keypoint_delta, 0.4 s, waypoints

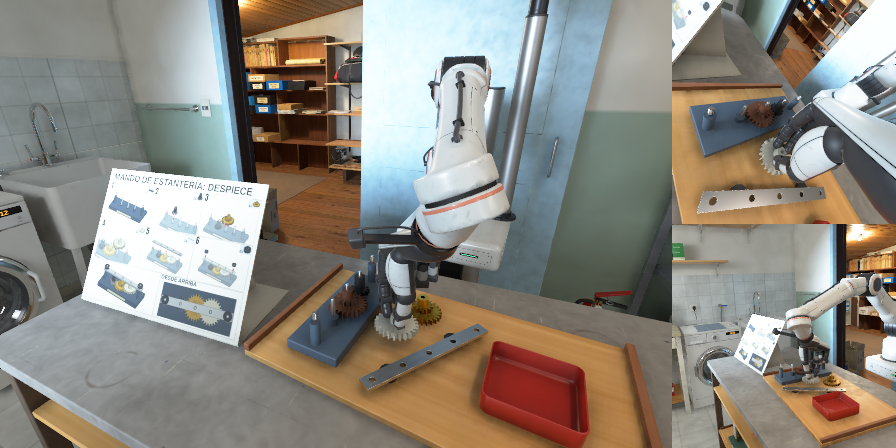R 101 375 495, 0 100 0, -10 0 100, 9, tips 21 51 176, 34 80 178, 8 83 178, -15 61 79, -31 59 72. Base. Camera 1306, -1 38 92, 100 2 0

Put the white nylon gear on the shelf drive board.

R499525501501500509503500490t500519493i498490496m500490496r500500500l501500500 B500500500
